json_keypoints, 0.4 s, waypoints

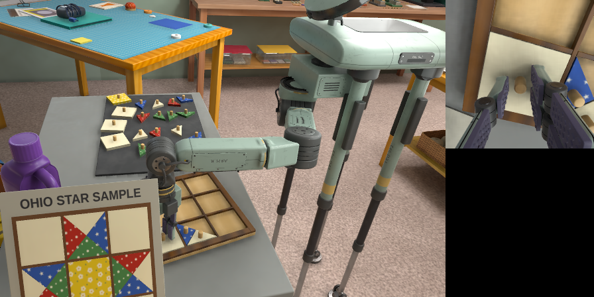R 730 341 48, 0 0 -100, -89 -45 0, 24. Base. Camera 798 1024 750, -25 -81 -53, -96 25 7
{"arm": {"points": [729.9, 340.6, 168.2, 749.7, 350.6, 48.2, 710.2, 330.7, 48.1]}, "base": [0.0, 0.0, 0.000]}

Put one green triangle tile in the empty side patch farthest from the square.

{"arm": {"points": [730.5, 325.3, 198.8, 750.4, 335.3, 78.8, 710.8, 315.4, 78.7]}, "base": [0.1, 0.2, 0.000]}
